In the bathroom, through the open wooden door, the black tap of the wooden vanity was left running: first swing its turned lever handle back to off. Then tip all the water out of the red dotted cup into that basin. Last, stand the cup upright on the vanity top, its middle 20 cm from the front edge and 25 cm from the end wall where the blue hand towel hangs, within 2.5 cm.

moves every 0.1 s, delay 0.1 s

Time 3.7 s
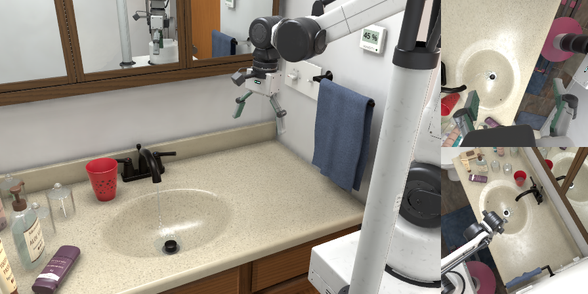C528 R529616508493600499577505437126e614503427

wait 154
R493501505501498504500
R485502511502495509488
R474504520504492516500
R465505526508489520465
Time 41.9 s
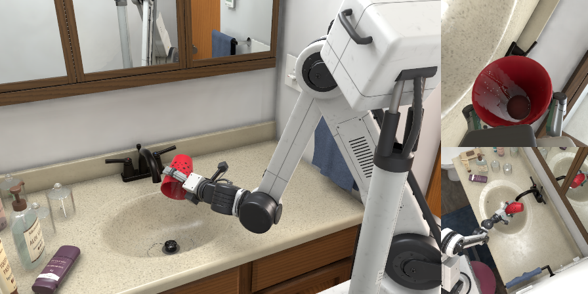C528 R468672529437522575444420476091e557560457

R509500504471507523500
R513500505469507525500
R518501507468507525500
R523501508468507525500
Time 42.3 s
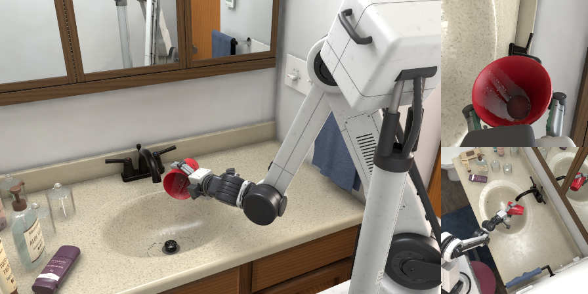C528 R472672531436529571469406511091e563557456

R527501509467508524500
R530501508466508523500
R534500508466509522500
R537499507466509522500
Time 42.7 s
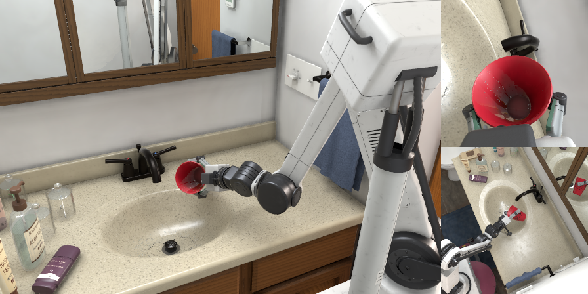C528 R480672534433537564496411546091e572553457

R540497506465510521500
R543496505465512520500
R549496505465514518500
R554498504466515517500
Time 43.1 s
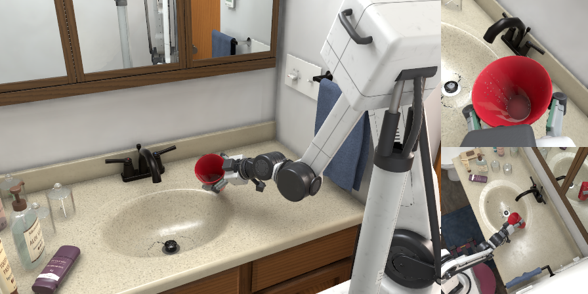C528 R496672536430546554527446580091e585549455

R559500505469517515500
R562502505474518513500
R563505505480519510500
R562507505485519508500
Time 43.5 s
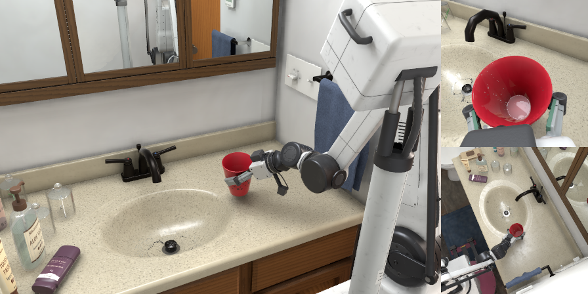C528 R517672538431552550551485585091e597546450

R556508505490518505500
R549509505494516503500
R538510504497512501500
R528511503498509500500
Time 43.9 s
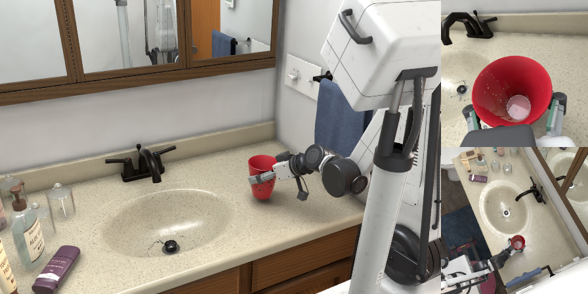C528 R537674540438554557568499574091e602545448

R517511502499506499500
R509510501
R504507501
hold
